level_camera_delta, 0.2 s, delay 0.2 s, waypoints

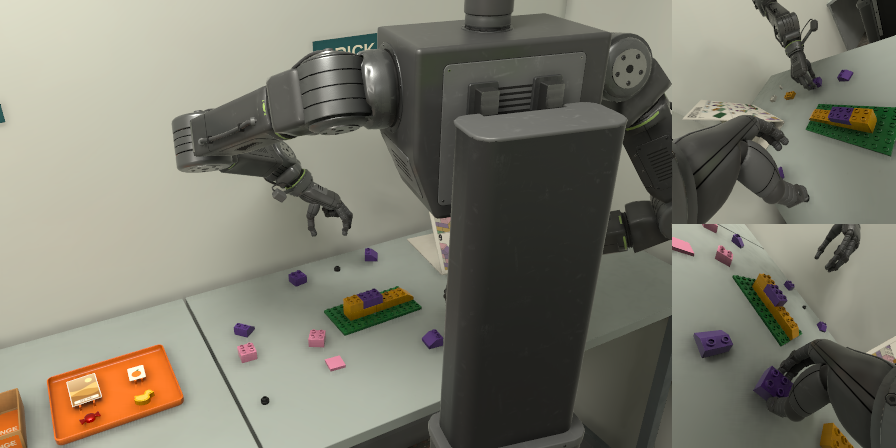R 238 788 1108, 0 100 0, -73 0 68, 26, tips 12 19 104, 19 58 105, 5 58 105, -8 34 52, -17 33 47. L -37 672 1259, 6 100 4, -100 6 0, 55, tips 12 -5 104, 20 -73 105, 6 -73 105, -8 -34 55, -18 -33 48. Base. Camera 817, -2 46 89, 100 3 0

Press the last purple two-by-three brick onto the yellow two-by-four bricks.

R420471538500523500485t503530489i498483495m500485495r499500497l500500498 L426556519494437505500t500499500i500500500m500500500r500500500l500500500 B500500500
